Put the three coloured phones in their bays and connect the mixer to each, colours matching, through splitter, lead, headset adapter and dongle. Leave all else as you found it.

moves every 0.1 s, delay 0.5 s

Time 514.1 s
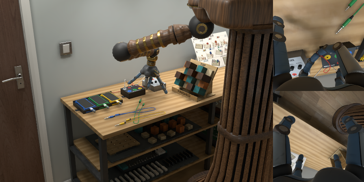C523 R721666810500600500407500462195t500390679i609500679m500609679r391500679e800606742 L517725782486599505468500405003t500510662i636500666m500488662r368500669e479631688

L500504499
L500503499t500499499i502500499m500502498r495500496
L500503499i503500498r495500496
L500504498i503500498
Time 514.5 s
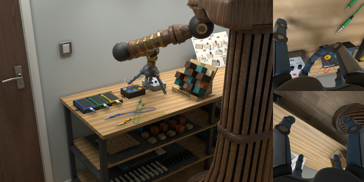C523 R721666810500600500407500462195t500390679i609500679m500609679r391500679e800606742 L517725782486599505468500405003t500510663i630500670m500488663r366500667e479631688

L499504498i503500498m500502499r495500496
L499504499
L498504499
L498503499i501500499
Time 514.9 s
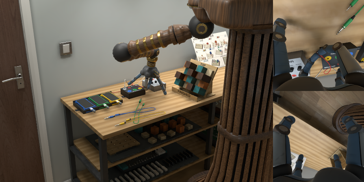C523 R721666810500600500407500462195t500390679i609500679m500609679r391500679e800606742 L517726782486599505467500405003t500510663i632500669m500488663r365500667e480632688

L498503500i501500499
L497503500
L496502500
L495501500
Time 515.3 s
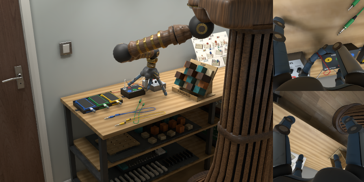C523 R721666810500600500407500462195t500390679i609500679m500609679r391500679e800606742 L517728782486599505467500405004t500511663i635500666m500487663r363500665e480633688

L495501500m498503498r497500497
L495500500i501500500
hold
Lm497505497
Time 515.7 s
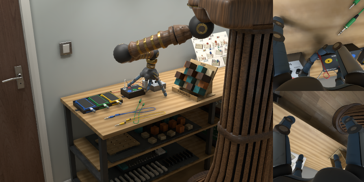C523 R721666810500600500407500462195t500390679i609500679m500609679r391500679e800606742 L516730782486599505467500405005t500510663i636500666m501486663r363500665e480634688

Li501500499
Li503500498
Li502500498
Li500500499
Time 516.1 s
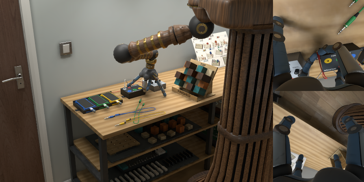C523 R721666810500600500407500462195t500390679i609500679m500609679r391500679e800606742 L515730783486599505467500405006t500510662i637500665m502485664r364500666e480634689

hold
Li498500501
hold
hold
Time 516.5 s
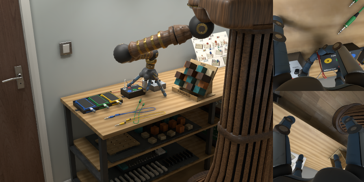C523 R721666810500600500407500462195t500390679i609500679m500609679r391500679e800606742 L515730783486599505467500405006t500510662i639500664m502485664r364500666e480634689

hold
hold
hold
hold
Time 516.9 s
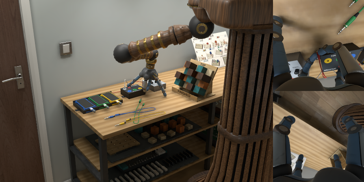C523 R721666810500600500407500462195t500390679i609500679m500609679r391500679e800606742 L515730783486599505467500405006t500510662i637500664m502485664r364500666e480634689

hold
hold
hold
L500500498
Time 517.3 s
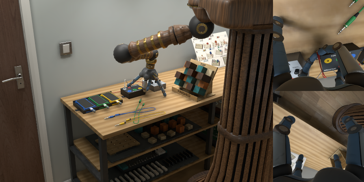C523 R721666810500600500407500462195t500390679i609500679m500609679r391500679e800606742 L515730783486599505467500405006t500510662i636500665m502485664r364500666e480634689

L503500496
L504499495
L502499495
L500500495
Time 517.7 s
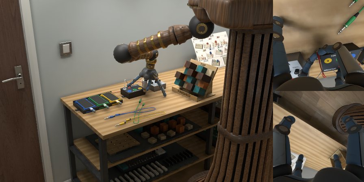C523 R721666810500600500407500462195t500390679i609500679m500609679r391500679e800606742 L515730783486599505467500405006t500510662i636500665m502485664r364500666e480634689

L499500496
Lt500500501
hold
hold
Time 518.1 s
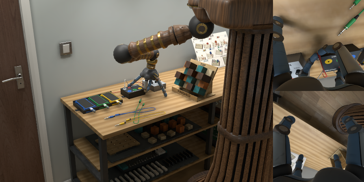C523 R721666811500600500407500462195t500390679i609500679m500609679r391500679e800606742 L517730782486599505467500405005t500510662i636500665m500485664r365500666e480634688

hold
hold
hold
hold
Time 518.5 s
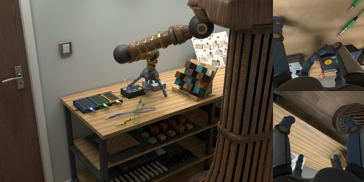C523 R721666810500600500407500462195t500390679i609500679m500609679r391500679e800606742 L517730781486599505467500406005t500510663i636500665m500486664r365500666e480634687

hold
hold
hold
hold
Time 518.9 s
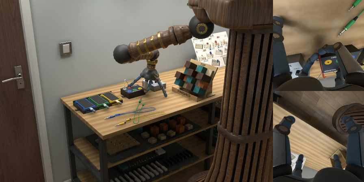C523 R721666810500600500407500462195t500390679i609500679m500609679r391500679e800606742 L517730781486599505467500406005t500511664i636500665m500486664r365500666e480634687

L498500499
L496500500
L496500500
L496500500t500499498
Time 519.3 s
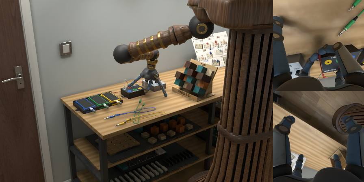C523 R721666810500600500407500462195t500390679i609500679m500609679r391500679e800606742 L517730781486599505467500406005t500511664i636500665m500486664r365500666e480634687

L495500501
L495500501
L495500501
L495500500
